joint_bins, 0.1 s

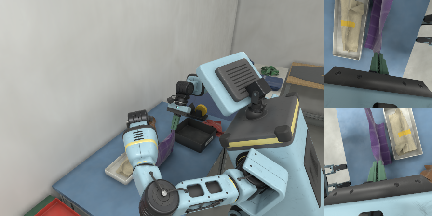R joints 135 21 -86 97 111 -69 -13, 480 47 180, 0 49 -87, 100 -1 0, 2. L joints 139 59 -89 105 113 -94 -40, 477 273 179, 0 -24 -97, -100 0 0, 2. Torso joints 363. Base. Camera 37 838 821, 47 -72 -50, -84 -54 -1

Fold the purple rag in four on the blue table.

127 130 127 135 124 131 133 7 126 132 128 136 127 131 130 0 128 128 128 128
